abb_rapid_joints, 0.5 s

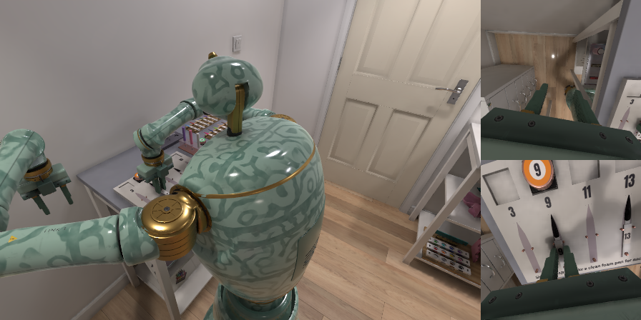R joints 109 4 -93 103 127 -104 132, 406 55 33, -1 0 -100, -1 -100 0, 12. L joints 108 55 -85 96 134 -121 72, 547 313 81, 0 0 -100, -19 -98 0, 50. Torso joints 207. Base. Camera -169 420 625, 44 -68 -59, -82 -57 3
T_ROB_R: MoveAbsJ [109.5,3.9,-93.2,102.8,127.2,-103.8,131.6], vmax, fine, tool0;
T_ROB_R: g_MoveTo 11.9;
T_ROB_L: MoveAbsJ [107.9,54.6,-84.7,95.6,134.4,-121.1,71.8], vmax, fine, tool0;
T_ROB_L: g_MoveTo 49.6;
Set_torso [206.6];
Set_base [0.0,0.0,0.0];

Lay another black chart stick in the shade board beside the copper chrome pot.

T_ROB_R: MoveAbsJ [108.8,3.8,-93.7,102.8,126.1,-103.4,131.5], vmax, fine, tool0;
T_ROB_R: g_MoveTo 23.9;
T_ROB_L: MoveAbsJ [107.9,54.6,-84.7,95.5,134.4,-121.1,71.8], vmax, fine, tool0;
Set_base [0.0,0.1,0.0];
